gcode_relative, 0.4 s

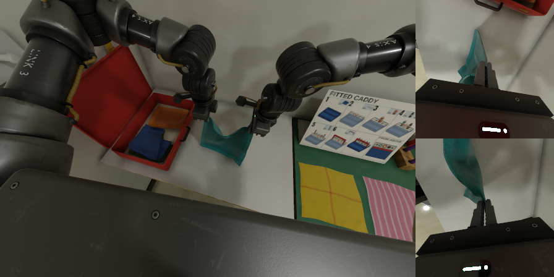R 466 -98 1050, 23 11 -97, 97 -6 22, 6. L 488 81 1054, 21 -6 -98, 97 -10 21, 3. Base. Head 10 58. Camera 118 12 1497, 52 9 -85, 17 -98 0

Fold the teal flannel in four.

T1 G91 G1 X34.0 Y-16.5 Z38.6 A-1.7 B-2.4 C-2.3 S7.1
T2 G91 G1 X31.7 Y-15.7 Z35.2 A1.1 B-2.8 C0.4 S0.8
